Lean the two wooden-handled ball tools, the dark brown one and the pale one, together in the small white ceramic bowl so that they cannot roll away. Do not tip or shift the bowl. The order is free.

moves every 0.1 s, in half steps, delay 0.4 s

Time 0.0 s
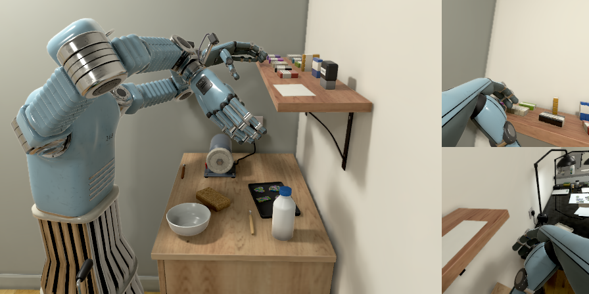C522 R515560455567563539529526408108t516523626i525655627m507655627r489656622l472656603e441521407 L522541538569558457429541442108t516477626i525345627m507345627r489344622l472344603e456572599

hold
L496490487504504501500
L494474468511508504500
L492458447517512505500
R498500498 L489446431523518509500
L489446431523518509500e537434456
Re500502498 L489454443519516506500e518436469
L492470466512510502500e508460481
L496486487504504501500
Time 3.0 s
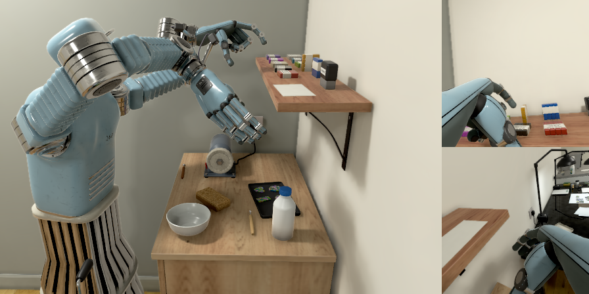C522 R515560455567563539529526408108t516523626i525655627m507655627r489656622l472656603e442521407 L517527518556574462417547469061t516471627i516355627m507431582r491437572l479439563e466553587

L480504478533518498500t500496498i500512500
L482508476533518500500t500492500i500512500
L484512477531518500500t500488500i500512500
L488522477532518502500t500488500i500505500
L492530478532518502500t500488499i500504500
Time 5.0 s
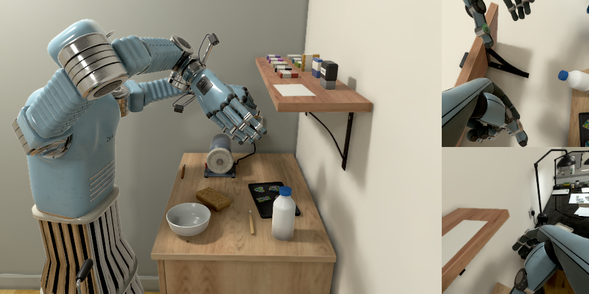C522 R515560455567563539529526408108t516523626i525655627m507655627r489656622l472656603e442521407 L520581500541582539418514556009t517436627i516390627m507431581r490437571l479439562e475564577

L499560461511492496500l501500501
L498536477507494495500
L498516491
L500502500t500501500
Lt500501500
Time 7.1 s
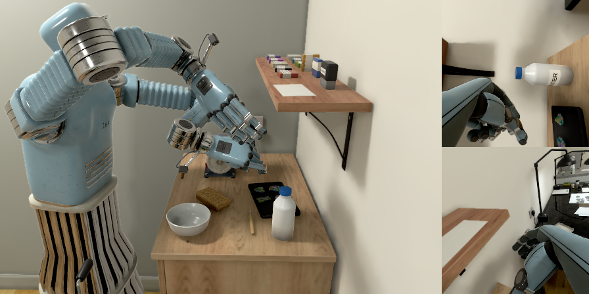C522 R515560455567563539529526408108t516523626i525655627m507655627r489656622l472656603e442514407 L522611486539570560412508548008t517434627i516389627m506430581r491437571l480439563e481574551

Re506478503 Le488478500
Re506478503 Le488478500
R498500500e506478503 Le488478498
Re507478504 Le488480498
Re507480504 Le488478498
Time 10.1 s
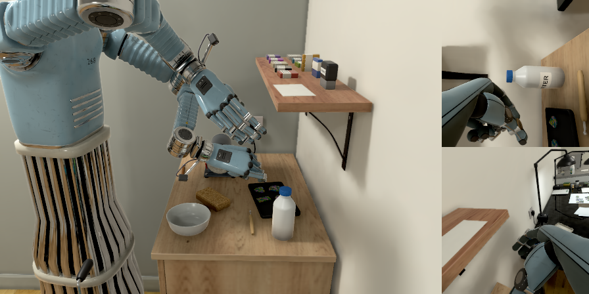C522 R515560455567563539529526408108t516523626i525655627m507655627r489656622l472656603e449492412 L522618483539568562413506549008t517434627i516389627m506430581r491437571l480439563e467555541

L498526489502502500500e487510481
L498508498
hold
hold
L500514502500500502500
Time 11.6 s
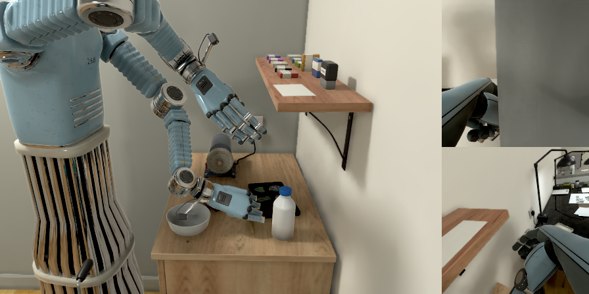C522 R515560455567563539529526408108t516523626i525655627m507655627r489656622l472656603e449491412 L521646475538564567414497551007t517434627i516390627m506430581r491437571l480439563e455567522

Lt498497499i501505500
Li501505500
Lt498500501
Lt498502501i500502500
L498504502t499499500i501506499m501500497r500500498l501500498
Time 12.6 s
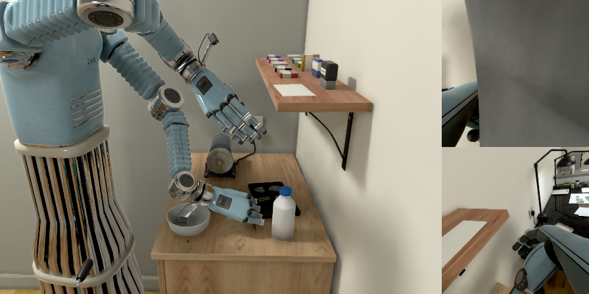C522 R515560455567563539529526408108t516523626i525655627m507655627r489656622l472656603e449491412 L521648475538564566414498552000t517426627i516394628m506432582r491437571l480439562e454569521

Lr500500496l500500497
L500502502r500500496l500500497
L500498502
L500482502r499499497l500499497
L500464500
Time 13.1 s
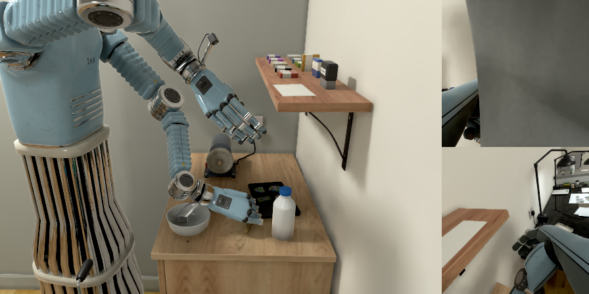C522 R515560455567563539529526408108t516523626i525655627m507655627r489656622l472656603e449491412 L521648475538564567414498551000t518424626i517401627m507434581r491438565l479439557e454569521

L500454500r499499498l500499497
L502454502t498495499i501506499m501501496r500498498e526474521
L500470502
L500490500500500500500t497500501i500501502m500497501r500499513l502502512
Lt497503501r500500513
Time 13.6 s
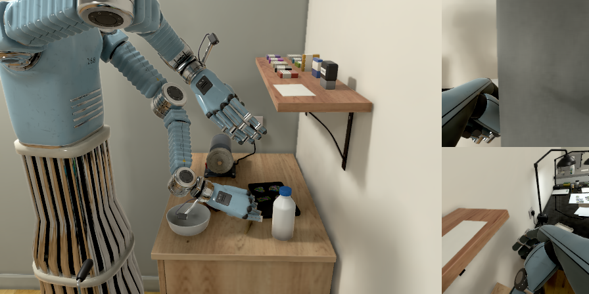C522 R515560455567563539529526408108t516523626i525655627m507655627r489656622l472656603e449491412 L521644475538565566414498552000t519420625i518405626m507434581r490438560l478438552e456567524

Lt497505500
Lt498502500i499492500l501499502
L500504500t498509502i498483500
L500508502500500498500t498511501
L500508502t499507500
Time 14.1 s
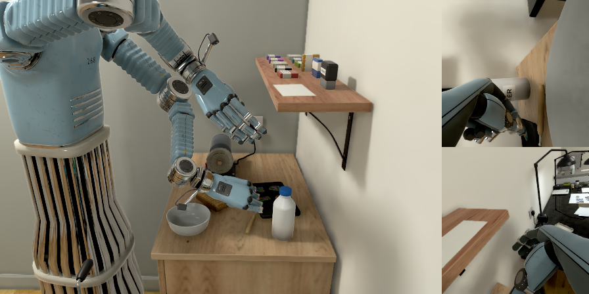C522 R515560455567563539529526408108t516523626i525655627m507655627r489656622l472656603e449491412 L521638475538565566414498552000t518422627i518406627m507431581r491437569l479440560e460563527

L502508502t499506500
L502508502500500498500t499503500
L500510500t499502500
L500510500t500500499
L500512502500502498500t500496498
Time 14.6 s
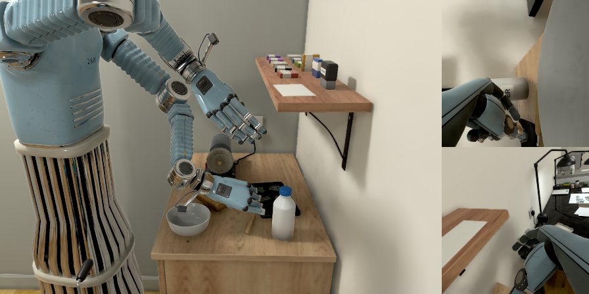C522 R515560455567563539529526408108t516523626i525655627m507655627r489656622l472656603e449491412 L521639476539564566414498552004t517431628i516390628m507431582r491437571l480439562e459564526

L502514502
L502516502
L500516502t499498499
L498518500t499497501i500505500
L500520500500500498500t499492499
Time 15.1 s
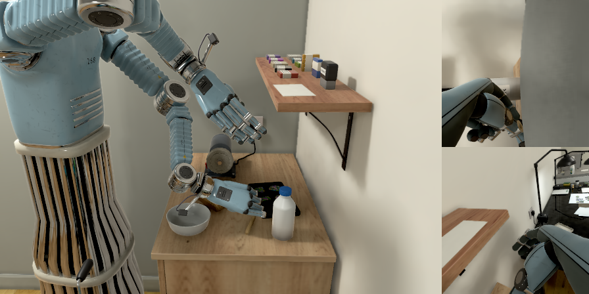C522 R515560455567563539529526408108t516523626i525655627m507655627r489656622l472656603e449491412 L522642476540563566415499552011t517436628i516388628m506430582r491437571l480439562e458566525

L500520502t499495501i500505500
L498512500t499495499i500505500
L500504500i500505500
Li500505500
Lt499498499i501505500
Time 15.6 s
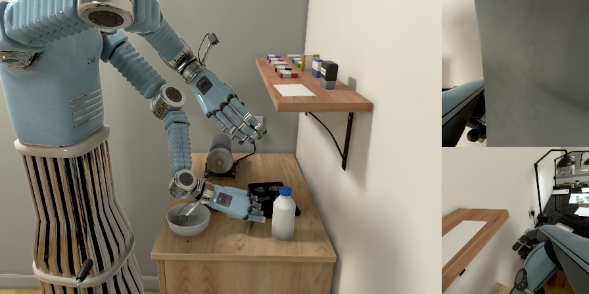C522 R515560455567563539529526408108t516523626i525655627m507655627r489656622l472656603e449491412 L522647476541563567415500552004t517431628i516391628m506430582r491437571l480439562e454568522

Li501505500
Lt499492499i501505500
Lt499494500
Li500505500
L500506502t499498499i500506499
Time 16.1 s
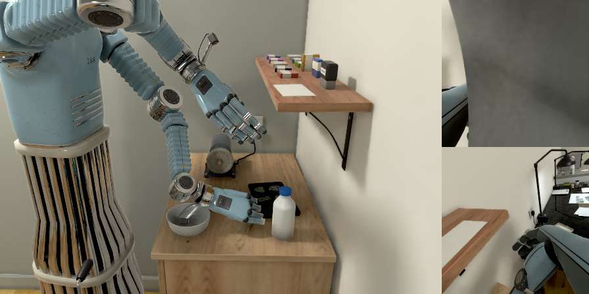C522 R515560455567563539529526408108t516523626i525655627m507655627r489656622l472656603e449491412 L522648476541562567415500552000t517426627i516393628m506432582r491437571l480439562e453569521

Lt499493498
L500506502
Lt500495499
Li500503500
Lt500494498i501506499m501502497r500500497l500500497
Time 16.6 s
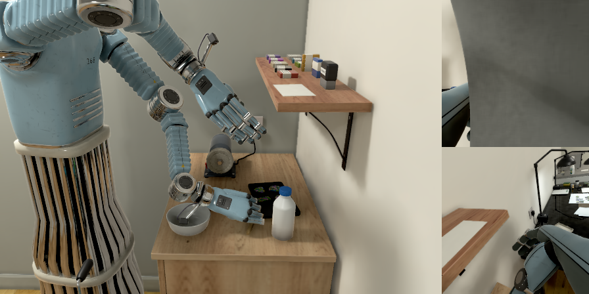C522 R515560455567563539529526408108t516523626i525655627m507655627r489656622l472656603e449491412 L522648476541562567415500552000t517423627i517395628m506430582r491437571l480439562e453569521

Lt500492497i502510498m501501496r500501496l501500496
hold
Lt499492497i501509498m500501496r500500496l501500496
L498500500r500500496
L498484502l500500497
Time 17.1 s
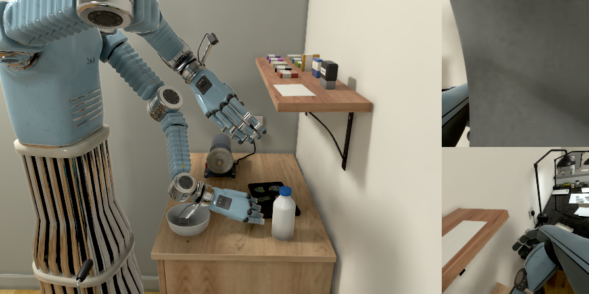C522 R515560455567563539529526408108t516523626i525655627m507655627r489656622l472656603e449491412 L522648476541562567415500552000t517422627i517395628m506430581r491437571l480439562e453569521

L500466502m501501496r499500496l500500497
L502454502i501506499l500500497e530474524
L500452500t499495498i500504500m501501496r499500496l500500497
L500468500t499494498r500499497l500499497
L500488500t498499500i500503502m500503501r500499510l501500509
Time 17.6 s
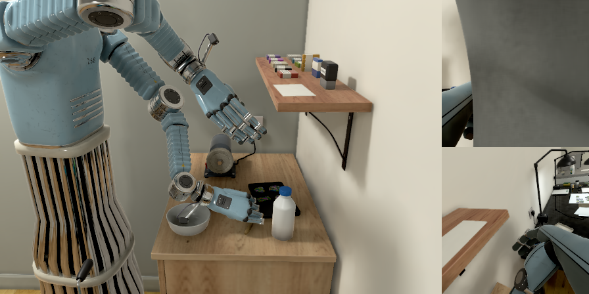C522 R515560455567563539529526408108t516523626i525655627m507655627r489656622l472656603e449491412 L522647476541563566415500552000t518419626i517399627m506429580r491438564l480439556e454569522

hold
Lt498502500i500500501
Lt499496498i501505498m500502499r500499502l501500501
Lt498496499i500503499m500501496r500500496l501500496
Lt498497499m501501496l501500496
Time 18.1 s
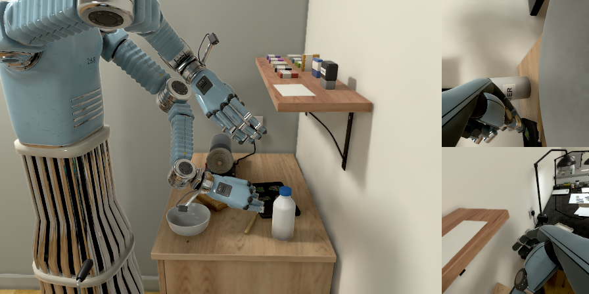C522 R515560455567563539529526408108t516523626i525655627m507655627r489656622l472656603e449491412 L522638476541563566415500552000t518417625i518403627m507428580r491438562l479439554e460564527

L502500492498504502500t499497499m500501496r500500496l501500497
L502502478493510505500i501502500m500501496r500500497l500500498
L505502464488518510500l500500498
L507502454483522513500i501503499m499501496
L509508455483522513500
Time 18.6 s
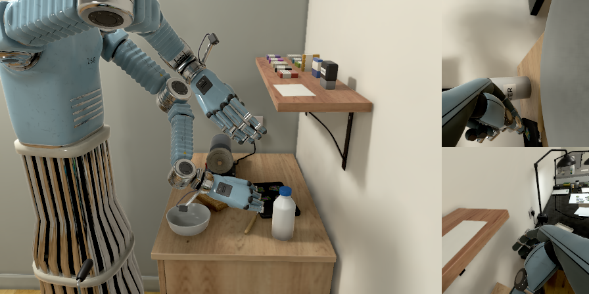C522 R515560455567563539529526408108t516523626i525655627m507655627r489656622l472656603e449491412 L522638476541563566415500552000t518418626i518405627m507430581r491437568l479439559e460564527

L507518463486520511500m500501496
L505528476490516508500t499498499m500501496r499499499
L500534492493510505500m500501496
L491530502495508503500
L482520507495510503500m500501496
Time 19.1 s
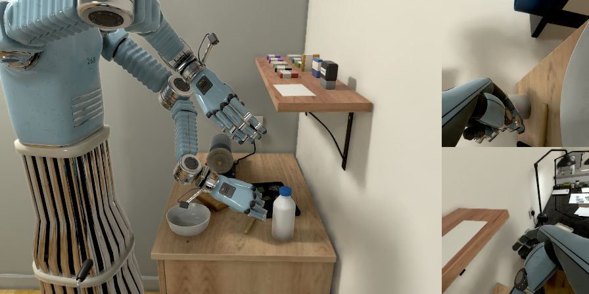C522 R515560455567563539529526408108t516523626i525655627m507655627r489656622l472656603e449491412 L524639466544573552424499565000t518418626i519405627m506430579r491437565l479439557e461562528

L475510511495512503500i501502500e508496532
L473504515497514504500
L471502515497514504500
L470502517497516506500m500501496
L472502519497516506500
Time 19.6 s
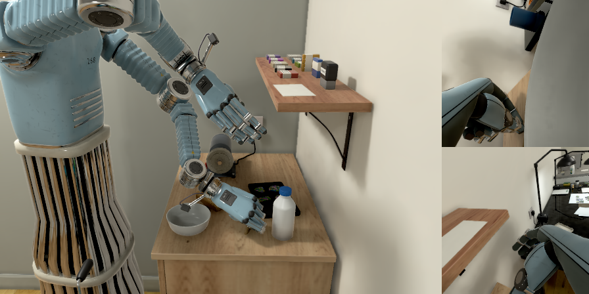C522 R515560455567563539529526408108t516523626i525655627m507655627r489656622l472656603e449491412 L523647463545578543432500573000t518418625i519405627m506430578r490437564l479439557e460564530

L474502519497516506500
L480498517499514504500
L489490514500512502500i501502499m499500497
L502474511503510494500t500500499i501500499r500500501l501500501
L514458513507508487500t500504500i500493500m499500501r501500503l500500502
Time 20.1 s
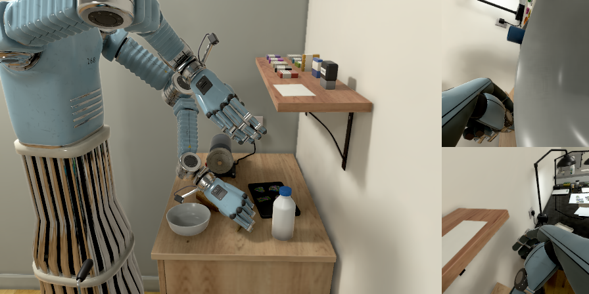C522 R515560455567563539529526408108t516523626i525655627m507655627r489656622l472656603e449491412 L516647466548581533443500582000t518418625i520405628m505431578r490437564l479439557e462562541

L515464519508510481500t500512501i499486500m499500504r501500507l501501504e513476519
L509480526511514476500t499514501i498486500r500500506l501501504
L504492533514516472500t499511501r500500503l501500503
L501498535514516472500t499508501m500500502r499500502l501499502
L500500529511514476500t499502501i499499500
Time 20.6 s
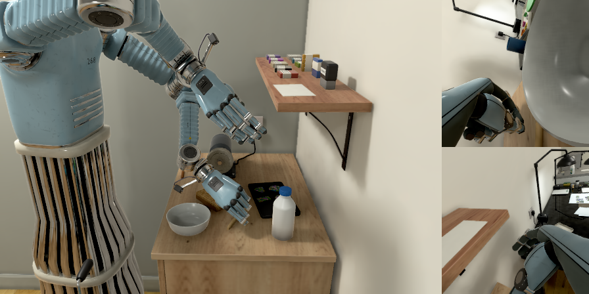C522 R515560455567563539529526408108t516523626i525655627m507655627r489656622l472656603e449491412 L514642470554579529452500588000t518419625i521403627m504431576r491437565l479439557e465558549

L500502520508512481500i499499500
L501502515504506489500
L501500506503502496500i499500500
Lt500500499i499500500
Li499500500m501500500
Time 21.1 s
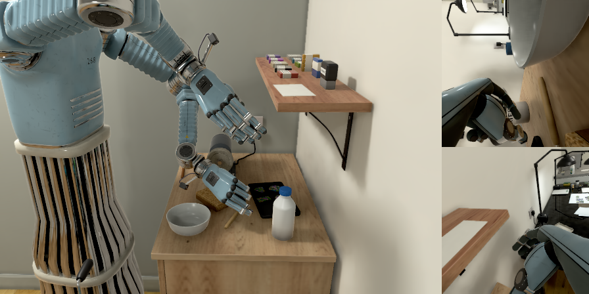C522 R515560455567563539529526408108t516523626i525655627m507655627r489656622l472656603e449491412 L517638478575560527465501594008t517435628i519389627m504430581r491437572l480439562e464557555

Lt500499500i499501500m502500500
L496500499497494504500t500496501i499504500
L492500498495488507500t499496501
L488498498492482511500t499498499m501500499r500500498l501500499
L488498500489478512500t499501499i500501500m500500501r500500499l501500500
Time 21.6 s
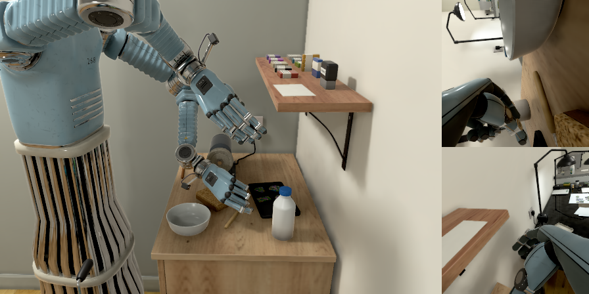C522 R515560455567563539529526408108t516523626i525655627m507655627r489656622l472656603e449491412 L517638480579556527468500595008t517434627i517388627m504430581r490437572l480439562e463557556

L485498501489474514500t499500500i499502500e497506493
L485500501489472516500t499498501i500502500m500500499r500500499l501500500
L486498499487472516500t499497500m500501496r500500497l500500497
L484498499487474516500t499500501i500501500m500500499r500500499l501500500
L486500499489474516500m500499501r500500501l500500502
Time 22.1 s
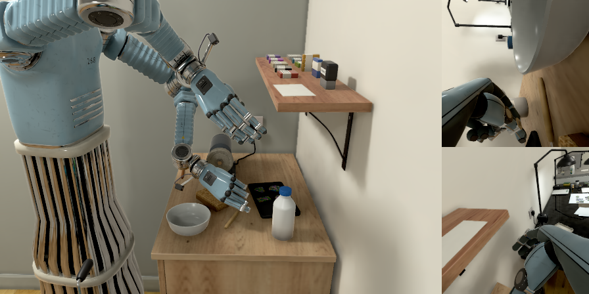C522 R515560455567563539529526408108t516523626i525655627m507655627r489656622l472656603e449491412 L514638480569565533454503589004t517431627i516391627m506431581r491437571l480439562e462559556

L485502501489472516500t499501500m500499501l500500502
L487508502489476514500t499502500l500500501
L492514500489480512500e494510487
L496520501495486507500t499501500
L498524500497492504500t499501500
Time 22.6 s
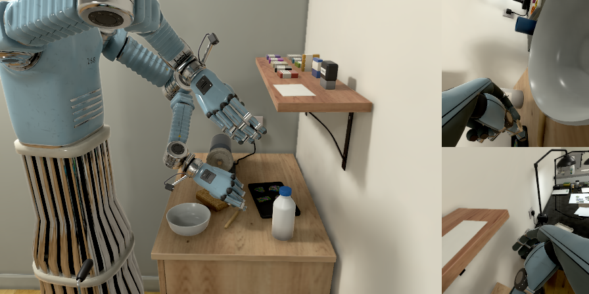C522 R515560455567563539529526408108t516523626i525655627m507655627r489656622l472656603e449491412 L509639480548578540432503573000t517428628i516392627m506432581r491437571l479439562e461562554

L498526500497496504500m501499500
L500526500498496502500
L500518500t500499500m501500500
Lt499499500
Lt500497499
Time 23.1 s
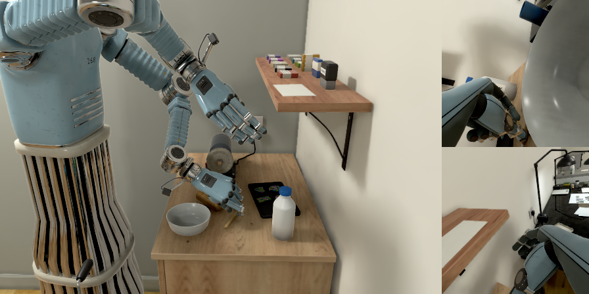C522 R515560455567563539529526408108t516523626i525655627m507655627r489656622l472656603e450491412 L507644480535584541422502563002t517430628i516392627m506432582r491437571l479439562e458565551

Lt499489498i500505500
Lt499495498
hold
L500502500500500500500t499495499i500505500
Lt499498499
Li501505500
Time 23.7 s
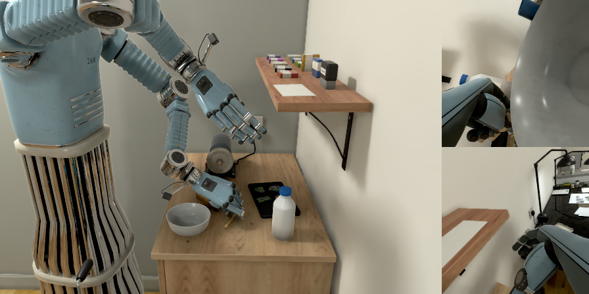C522 R515560455567563539529526408108t516523626i525655627m507655627r489656622l472656603e450491412 L507647480534585541421502561002t517430628i516392627m507430582r491437571l479439562e457567549

Lt499498499i501505500
Lt499501500i501505500
Lt498496500i500505500
Lt499497500i500501500
Lt499498499i500503499m501499498r500500498l501500499
